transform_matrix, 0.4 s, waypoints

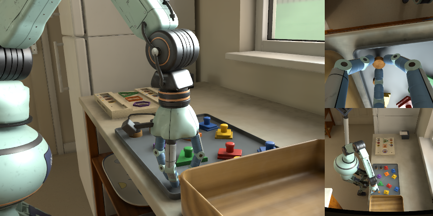R 276 -421 25, 0 0 -100, 61 80 0, 21, tips 0 -18 147, 16 9 147, -16 9 147. Base. Camera 43 -945 321, 36 90 -26, 92 -38 -5
matrix: -0.796 0.605 -0.003 0.276 0.605 0.796 0.003 -0.421 0.004 0.000 -1.000 0.025; gripper: 0.021; thumb: 0.000 -0.018 0.147; index: 0.016 0.009 0.147; middle: -0.016 0.009 0.147
base: 0.000 0.000 0.000

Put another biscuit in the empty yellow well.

matrix: -0.797 0.604 -0.003 0.273 0.604 0.797 0.004 -0.377 0.005 0.001 -1.000 0.075; gripper: 0.007; thumb: 0.000 -0.016 0.145; index: 0.014 0.008 0.146; middle: -0.014 0.008 0.146
base: -0.001 0.000 0.000
